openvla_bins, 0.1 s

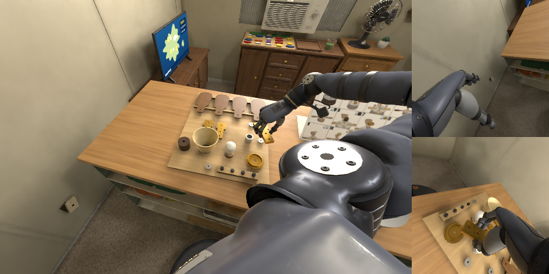R 239 -17 632, 0 64 77, -98 14 -12, 28, tips 15 25 124, 23 68 125, 7 68 125, -10 42 56, -22 42 51. L -466 208 196, 0 64 77, 64 59 -49, 96, tips 15 12 123, 21 -106 124, 4 -106 125, -13 -107 122, -28 -104 102. Base. Head -40 50. Camera 644, 0 -64 -77

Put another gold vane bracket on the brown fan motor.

147 135 120 128 124 124 34 128 128 128 128 128 128 128 128 128 128 128 128 128 128 128 128 128 128 128 128 128 255 128 128 128 128 128 128 128 128 128 128 128 128 128 128 128 128 128 128 128 128
